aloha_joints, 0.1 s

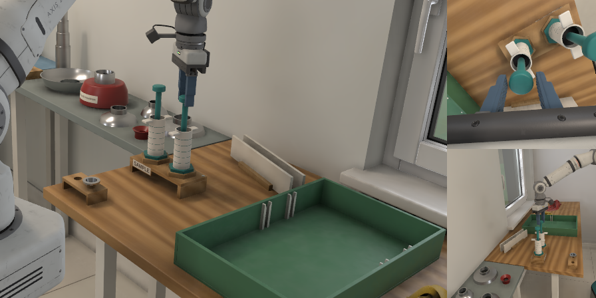R joints -4 48 71 0 61 44, 723 43 229, 0 0 -100, 64 77 0, 39. Torso joints 539. Camera -458 -668 639, 83 42 -36, 48 -87 9
[-0.065, 0.836, 1.243, 0.001, 1.062, 0.761, 0.36, 0.539]

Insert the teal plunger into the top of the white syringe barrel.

[-0.065, 0.836, 1.242, 0.001, 1.064, 0.762, 0.40, 0.539]
